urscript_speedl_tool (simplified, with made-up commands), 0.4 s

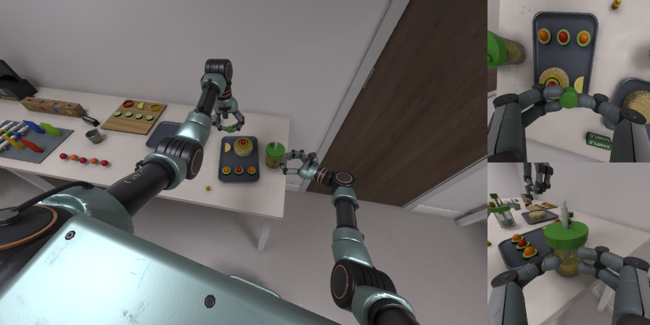R 168 609 479, -70 24 67, 69 0 72, 22, tips 0 -20 129, 12 19 130, -12 19 130. L -56 535 567, 10 99 -11, -100 10 -2, 17, tips 0 19 129, 12 -15 130, -12 -15 131. Base. Head 20 53. Camera 684, 0 80 60, 100 0 0

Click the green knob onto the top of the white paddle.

right: speedl(in_tool([0.000, 0.000, -0.001, 0.00, 0.00, 0.00]), a=5)
right: rq_move(212)
right: set_thumb([0.000, 0.000, 0.000])
right: set_index([0.000, 0.000, 0.000])
right: set_middle([0.000, 0.000, 0.000])
left: speedl(in_tool([0.050, -0.259, -0.033, -0.09, -0.14, 0.16]), a=5)
left: rq_move(250)
left: set_thumb([0.000, 0.000, 0.000])
left: set_index([0.000, 0.000, 0.000])
left: set_middle([0.000, 0.000, 0.000])
set_base([0.000, 0.000, 0.000])
set_head([0.00, 0.00])
